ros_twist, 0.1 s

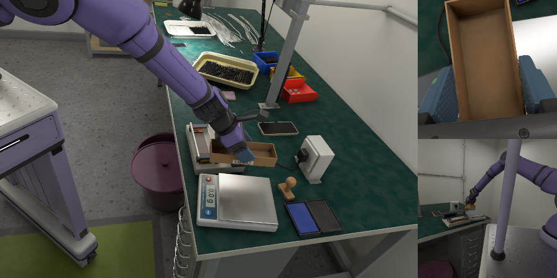R 847 516 918, 55 37 -75, 56 -83 0, 63. Camera 1014 -68 1453, -34 67 -66, 83 54 13

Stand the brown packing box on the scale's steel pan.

twist: {linear: {x: 0.137, y: -0.117, z: -0.077}, angular: {x: 0.00, y: 0.00, z: -0.06}}
gripper: {position: 0.061}
